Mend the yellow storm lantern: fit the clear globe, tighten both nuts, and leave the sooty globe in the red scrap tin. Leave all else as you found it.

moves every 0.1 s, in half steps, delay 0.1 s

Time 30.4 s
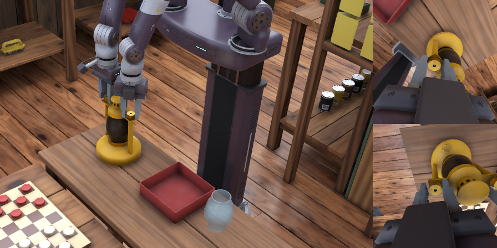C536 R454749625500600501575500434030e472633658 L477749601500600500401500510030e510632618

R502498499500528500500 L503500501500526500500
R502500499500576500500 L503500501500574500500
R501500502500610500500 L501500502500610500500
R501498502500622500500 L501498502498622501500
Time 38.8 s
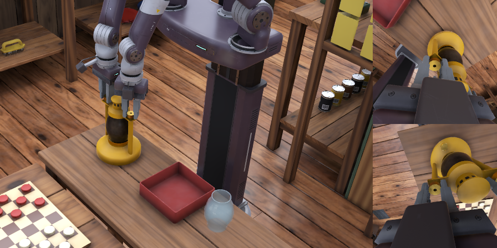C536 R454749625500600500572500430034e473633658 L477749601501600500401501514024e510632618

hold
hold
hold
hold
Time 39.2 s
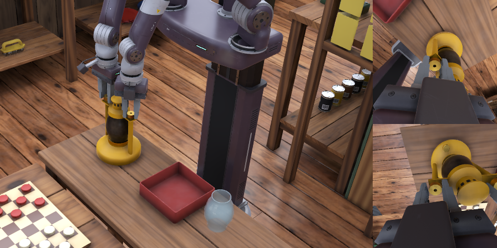C536 R454749625500600500575500434030e473633658 L477749601500600500400500509030e510632618

hold
R503498501500528500500 L503498501500526500500
R503498501500574500500 L503500501500574500500
R501500502500608500500 L501500502500610500500
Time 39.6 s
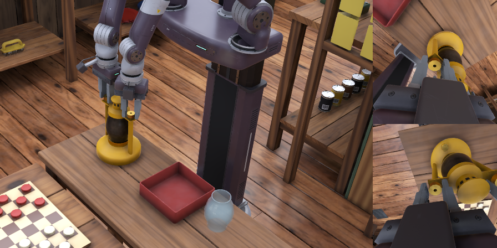C536 R455749625500600500564500423030e473633658 L477749601500600500403500523030e510632618

R501500502500622500500 L501500502498622501500
R501498502500624500500 L501498502498624501500
R501498502500624500500 L501498502499624498500
R501498502500624500500 L501498502499624498500
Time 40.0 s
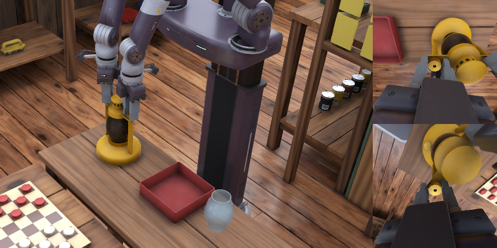C536 R454749625500600500483500402030e473633658 L477749601500600500456500590030e510632618

R501498502500624500500 L503498501500624500500
R503498501500624500500 L503498501500624500500
R503498501500624500500 L501498502498624501500
R501498502500622500500 L502498503498622501500
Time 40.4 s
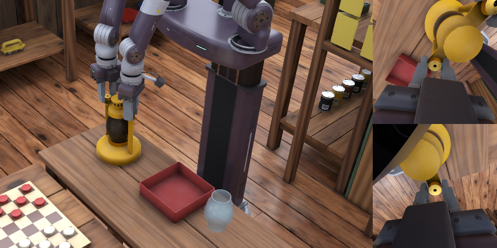C536 R455749625500600500412500453030e473633658 L477749601500600500543500590030e510632618

R501498502500622500500 L502498503500622500500
R501498502499624498500 L501498502499624498500
R501500502499622498500 L500498500498622501500
R501500502500616500500 L501500502498616501500
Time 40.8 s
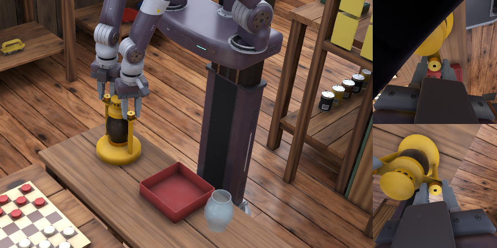C536 R454749625500600499408500539030e473633658 L477749601500600500597500523030e510632618

R501498502502606499500 L503500501500606500500
R503498501500578500470 L503498501500578500470
R501498502500538500500 L501498502500538500500
hold
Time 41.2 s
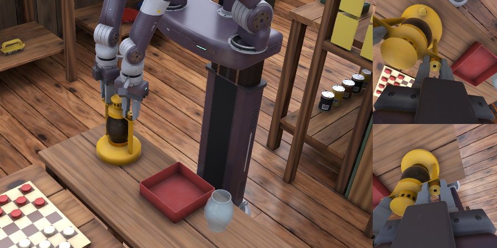C536 R454749625500600500452500588023e473633658 L477749601500600500591500458023e510633618

hold
R501498502500472500500 L501498502500472500500
R501498502500426500500 L501498502500424500500
R501498502500390500500 L501498502500390500500
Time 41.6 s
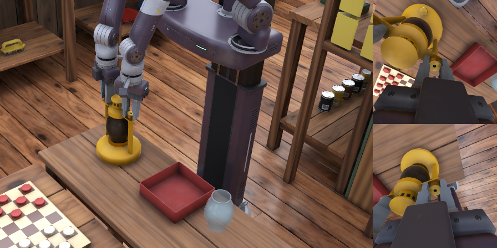C536 R454749625500600500441500580023e473633658 L477749601500600500595500470023e510633618

R501498502500378500500 L501498502500380500500
R501498502500376500500 L501498502500376500500
R501498502500378500500 L501498502500376500500
R501498502500376500500 L501496502500376500500
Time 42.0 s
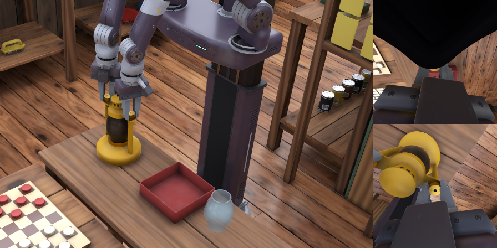C536 R454749625500600500400500506023e473633658 L477749601500600500584500555023e510633618

R501498502500378500500 L501496502500378500500
R501498502500378500500 L501496502500378500500
R501498502500376500500 L501496502501376502500
R501498502500376500500 L501496502501378502500
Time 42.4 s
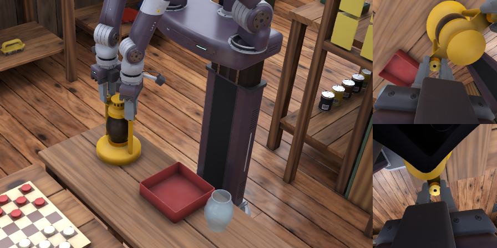C536 R455749625500600500433500426023e473633658 L477749601500600500510500600023e510633618

R501498502500378500500 L501496502500378500500
R501498502500378500500 L501496502500376500500
R501498502500378500500 L501496502501376502500
R501498502500382500500 L501496502501384502500
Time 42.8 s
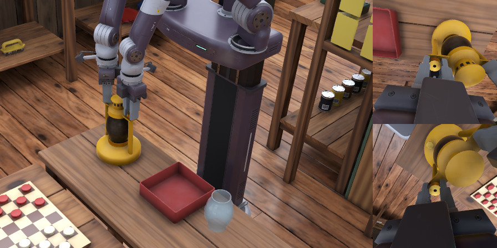C536 R455749625500600500517500401023e473633658 L477749601500600500428500569023e510633618

R501498502500394500500 L501496502500396500500
R501498502500422500500 L501496502500422500500
R501498502500462500500 L503496501501462502500
hold
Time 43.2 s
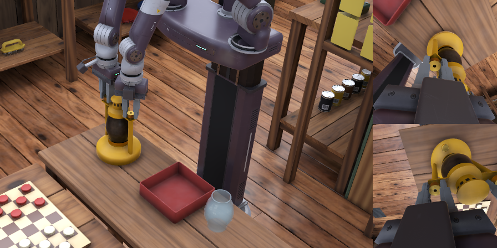C536 R454749625500600500574500432023e473633658 L477749601500600500401500511023e510633618

hold
R501498502500500500510 L503496501500500500510
R501498502500500500507 L501496502500500500507
hold
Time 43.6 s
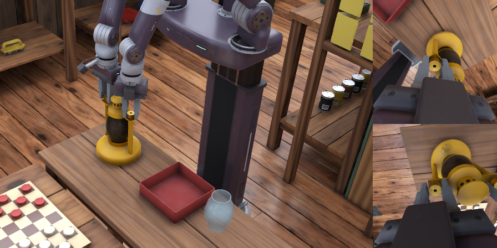C536 R454749625500600500575500434033e473633658 L477749601500600500400500509032e510633618

L503500501
R503498501500508500500 L503500501500508500500
R503498501500550500500 L501500502500550500500
R501500502500596500500 L501500502500596500500
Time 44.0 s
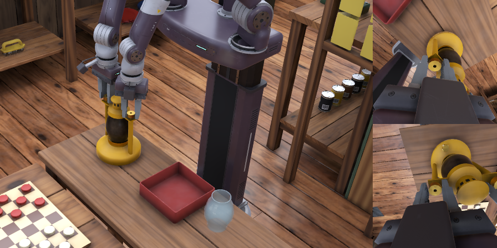C536 R454749625500600500570500429030e473633658 L477749601500600500401500515030e510632618

R501500502500618500500 L501500502498618501500
R501498502500624500500 L501498502498624501500
R501498502500624500500 L501498502500624500500
R501498502500624500500 L503498501499624498500
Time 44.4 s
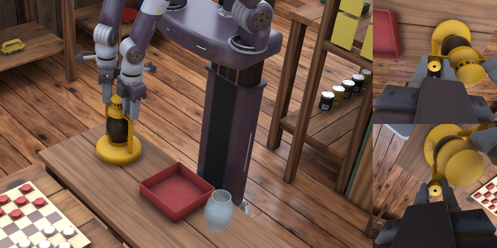C536 R454749625500600500493500400030e472633658 L477749601500600500446500584030e510633618

R501498502500622500500 L503498501499622498500
R503498501500622500500 L501498502500622500500
R503498501500622500500 L501498502500622500500
R501498502500624500500 L501498502498624501500
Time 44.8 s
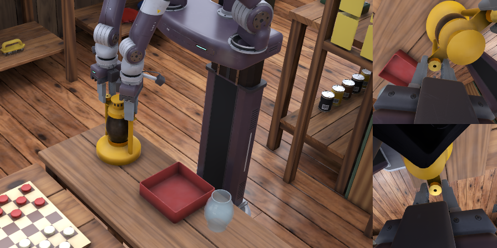C536 R454749625500600500418500443030e472633658 L477749601500600500532500595030e510633618

R501498502500622500500 L501498502498624501500
R502498503500624500500 L501500502500624500500
R502500503500624500500 L503500501500622500500
R501500502499622498500 L503498501498622501500
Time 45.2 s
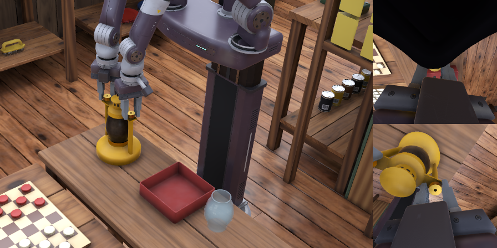C536 R454749625499600500404499529030e473633658 L477749601500600500594500533030e510633618

R501498502499610498500 L501498502498612501500
R501498502500594500470 L501498502500594500470
R501498502500558500500 L501498502500556500500
hold
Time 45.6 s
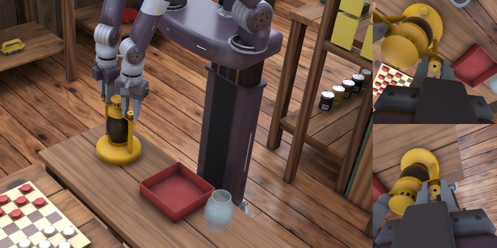C536 R454749625500600500449500586024e473633658 L477749601500600501592500461025e510633618

hold
R501498502500492500500 L501498502500492500500
R501498502500450500500 L501498502500450500500
R501498502500404500500 L501498502500404500500
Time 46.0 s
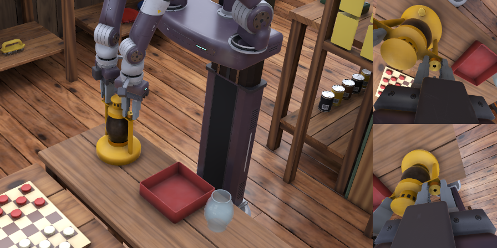C536 R454749625500600500448500585024e473633658 L477749601500600500593500462024e510633618

R501498502500380500500 L501498502500382500500
R501498502500376500500 L501498502500378500500
R503498501500378500500 L501498502500376500500
R503498501500378500500 L501498502500376500500
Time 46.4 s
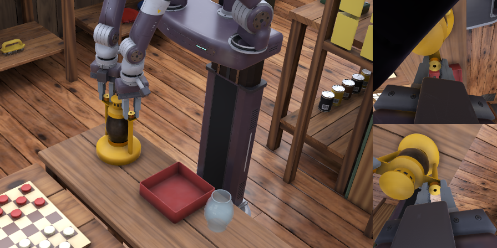C536 R454749625500600500401500517024e472633658 L477749601500600500589500545024e510633618

R503498501500376500500 L501498502500378500500
R503498501500376500500 L501498502501378502500
R503498501498376501500 L501498502501376502500
R503498501498376501500 L501498502501376502500
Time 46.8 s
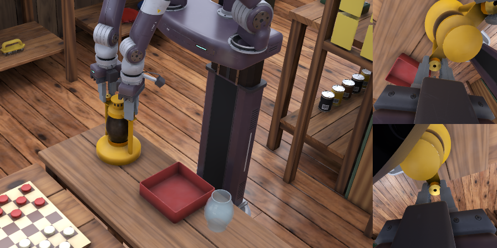C536 R454749625500600500425500434023e472633658 L477749601500600500521500598024e511633618

R503498501500378500500 L501498502500376500500
R503498501500378500500 L500498500501378502500
R504498502498376501500 L500498500501376502500
R504498502500378500500 L500498500501378502500
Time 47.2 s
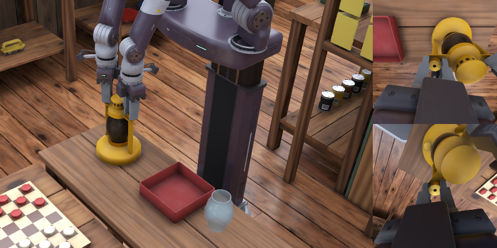C536 R454749625500600500505500400023e472633658 L477749601500600500437500578024e510633618

R501498502500386500500 L501498502501386502500
R501498502500404500510 L501498502501404502510
R501498502500442500507 L501498502501442502506
hold
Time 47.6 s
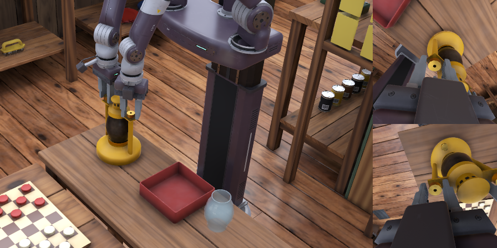C536 R455749625500600500572500430033e473633658 L477749601500600500401500513034e510633618

L503498501500496500500
R501498502500508500500 L503498501500508500500
R501498502500550500500 L501498502500550500500
R501500502500596500500 L501500502500596500500
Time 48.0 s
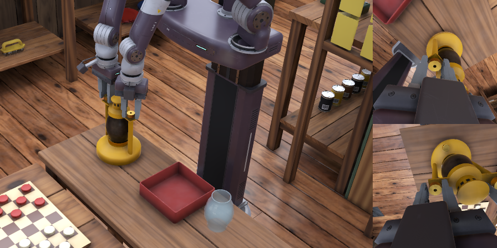C536 R454749625500600500571500429030e473633658 L477749601500600500401500515030e511633618

R501500502500618500500 L501500502500620500500
R503498501500622500500 L501498502498624501500
R503498501500624500500 L501498502498622501500
R501498502500624500500 L504498502499622498500
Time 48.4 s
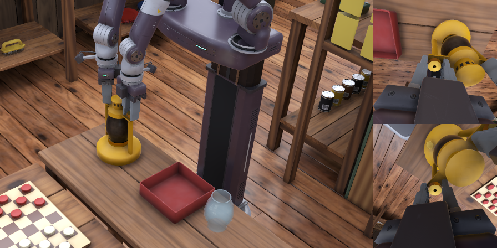C536 R454749625500600500494500400030e472633658 L477749601500600500446500584030e511633618

R501498502500624500500 L503498501499624498500
R501498502500622500500 L501498502500624500500
R501498502500622500500 L501498502500624500500
R501500502500624500500 L501498502498624501500
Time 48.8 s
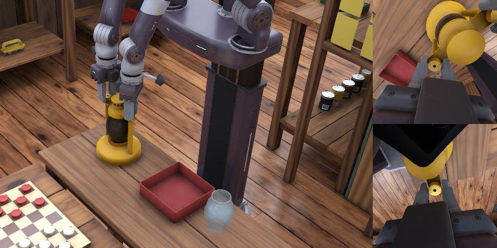C536 R454749625500600500418500443030e472633658 L477749601500600500532500595030e511633618

R503498501500624500500 L501498502498622501500
R503498501500624500500 L501498502500624500500
R501498502500622500500 L501498502500622500500
R501500502500622500500 L501500502498622501500
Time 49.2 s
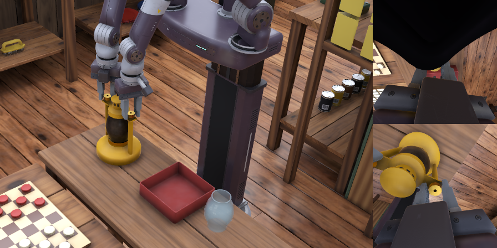C536 R454749625500600500404500529030e473633658 L477749601500600500594500533030e511633618

R501498502499622498500 L503500501498622501500
R501498502499622498500 L503498501498622501500
R501498502500610500500 L501496502500610500500
R501498502500592500470 L501498502500592500469
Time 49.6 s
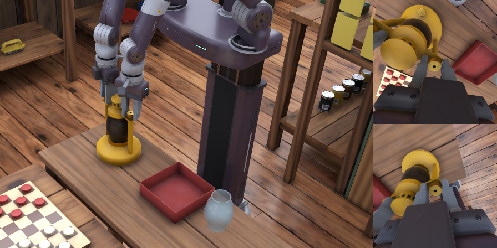C536 R454749625500600500462500592030e473633658 L477749601500600500586500448030e511633618

R503498501500554500500 L501498502500554500500
R501498502500520500500
hold
R503498501500492500500 L501500502498492501500
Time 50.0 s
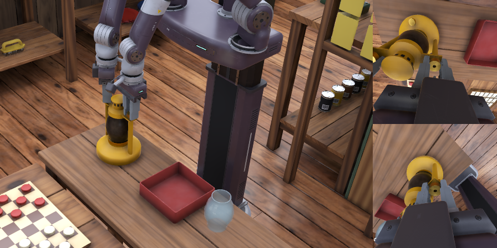C536 R454749625500600500494500600024e473633658 L477749601500600501564500423023e511633618

R503498501500450500500 L501500502500450500500
R503498501500404500500 L501498502500404500500
R501498502500380500500 L501498502500380500500
R501498502500376500500 L501498502500376500500
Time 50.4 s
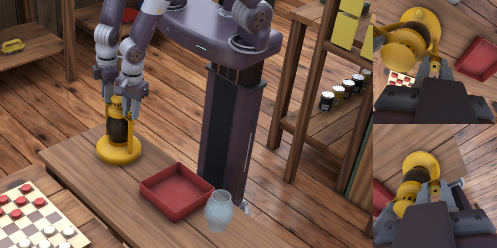C536 R454749625500600500450500587024e473633658 L477749601500600500592500460023e511633618

R501498502500378500500 L503498501500378500500
R501498502500376500500 L503498501500376500500
R501498502500376500500 L503498501500376500500
R501498502500376500500 L503498501500376500500
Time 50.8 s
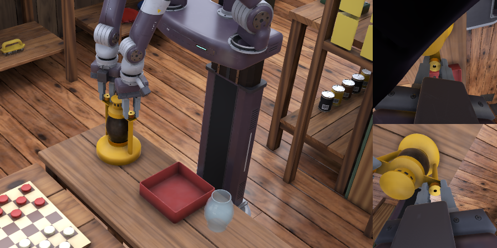C536 R455749625500600500401500516024e473633658 L477749601500600500589500546023e511633618

R501498502500376500500 L501498502501376502500
R501498502498376501500 L501498502501378502500
R501498502498378501500 L503498501500378500500
R501498502500378500500 L503498501502376499500
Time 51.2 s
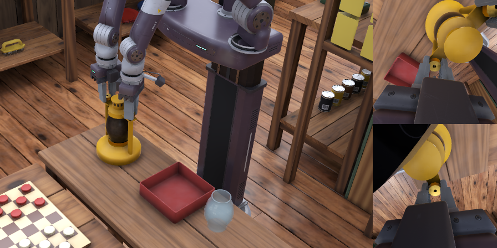C536 R455749625500600500427500432024e472633658 L477749601500600500519500598023e511633619

R501498502501376502500 L502498503502378499500
R501498502498376501500 L501498502500376500500
R500498500498376501500 L503498501500376500500
R500498500498378501500 L501498502501378502500
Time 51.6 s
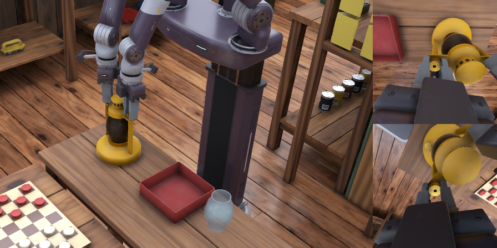C536 R455749625501600500507500400024e473633658 L477749601501600500435501576023e511633619

R500498500498390501500 L501498502501390502500
R500496500500408500500 L501498502500408500500
R500496500500446500500 L501498502500446500500
R501498502498480501500 L501498502500480500500
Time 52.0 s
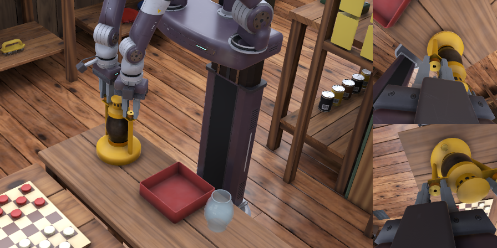C536 R455749625500600501572500431024e473633658 L477749601500600500401500513023e511633618

hold
R501498502500500500500
hold
hold
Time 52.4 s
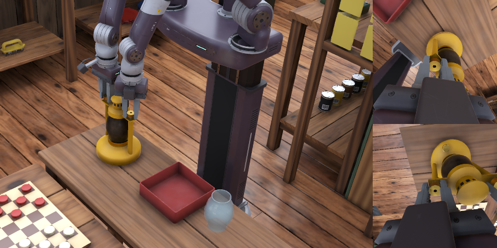C536 R454749625500600500575500433024e473633658 L477749601500600500400500510023e511633618

R501492502 L501492502
R501484502 L501484502
R503480501 L503480501
R503480501 L504482502
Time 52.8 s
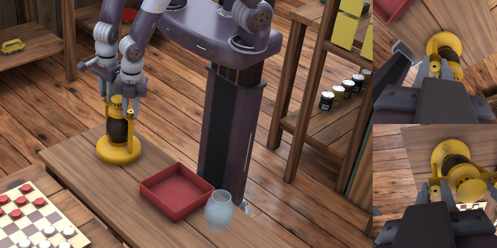C536 R454747625500600500574500433024e473632659 L477747601500600500400500510023e511632619

L502488503
R501494502
hold
L500498500
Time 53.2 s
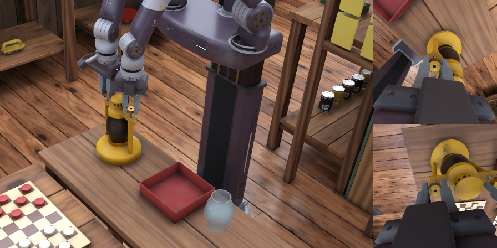C536 R454745625500600500575500433024e473630659 L477745601500600500400500510023e512630619

hold
hold
R502490503500514500500 L506490501500508500500
R503484508500534500500 L512486497500522500500
